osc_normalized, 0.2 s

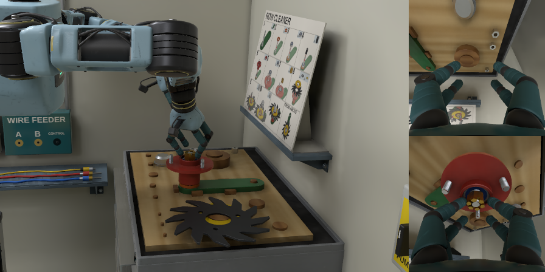R 444 49 131, 21 31 -93, -84 54 -1, 33, tips 18 -24 131, 19 25 131, -19 24 131, -19 -25 131. L 452 272 177, 43 -1 -90, 1 100 0, 53, tips 18 35 131, 19 -35 131, -19 -34 131, -19 34 131. Base. Camera 217 -1198 563, 19 93 -30, 98 -19 4

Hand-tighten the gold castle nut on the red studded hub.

[-0.041, 0.011, -0.001, -0.001, -0.001, 0.669, 0.41, 0.000, 0.000, 0.000, 0.000, 0.000, 0.000, 0.000, 0.000, 0.000, 0.000, 0.000, 0.000, 0.000, 0.000, 0.000, 0.000, 0.000, 0.000, 0.06, 0.000, 0.000, 0.000, 0.000, 0.000, 0.000, 0.000, 0.000, 0.000, 0.000, 0.000, 0.000, 0.000, 0.000, 0.000]
